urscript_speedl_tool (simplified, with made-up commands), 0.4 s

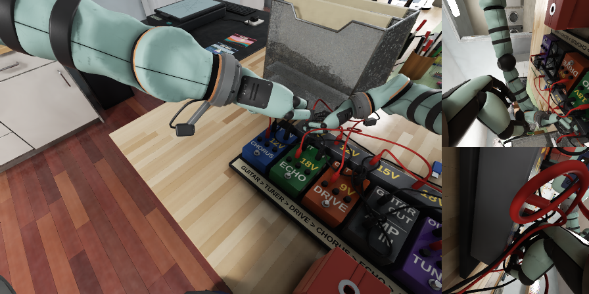R 207 402 403, -67 48 56, -64 0 -77, 0, tips 12 31 89, 15 48 92, 5 38 52. L 95 221 251, 54 65 53, -79 20 58, 12, tips 14 -23 90, 14 -57 91, 5 -37 62. Base. Head 16 38. Camera 481, -5 78 63, 100 6 0

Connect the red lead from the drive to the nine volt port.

right: speedl(in_tool([-0.020, 0.004, -0.008, 0.00, 0.00, 0.00]), a=5)
right: rq_move(255)
right: set_thumb([0.000, 0.000, 0.000])
right: set_index([0.000, 0.000, 0.000])
right: set_middle([0.000, 0.000, 0.000])
left: speedl(in_tool([-0.001, 0.000, 0.003, 0.00, 0.00, 0.00]), a=5)
left: rq_move(218)
left: set_thumb([0.000, 0.000, 0.000])
left: set_index([0.000, 0.000, 0.000])
left: set_middle([0.000, 0.000, 0.000])
set_base([0.000, 0.000, 0.000])
set_head([0.00, 0.00])
